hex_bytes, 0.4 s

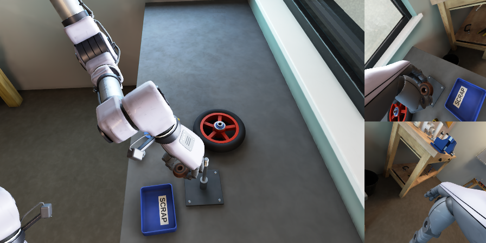R -322 654 66, 0 100 0, 34 0 -94, 96, tips 15 -12 123, 26 105 124, 5 106 125, -16 106 122, -40 102 103. L -16 542 289, -21 97 13, -93 -24 28, 23, tips 15 -30 123, 22 -69 126, 5 -66 125, -12 -43 55, -28 -40 51. Base. Camera 735, -1 77 63, 100 1 0

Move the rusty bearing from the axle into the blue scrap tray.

800800800800800800000800800800800800800800800800800800800800800800A0894CB0D9B677AA68EBE8008008008007EF8048007EF80C800800800800800800800800800
